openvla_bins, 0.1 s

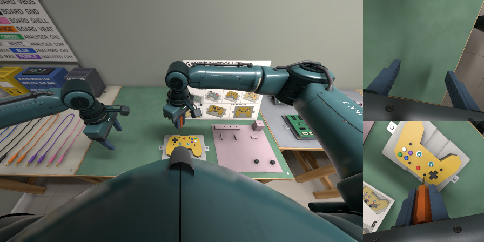R -7 11 490, 1 63 77, -64 60 -48, 19. L -258 63 470, 0 62 79, -1 79 -62, 74. Base. Head 0 52. Camera 535, 0 -62 -78

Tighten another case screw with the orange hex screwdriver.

127 129 129 128 120 117 0 128 128 128 128 128 128 172 128 128 128 128 128
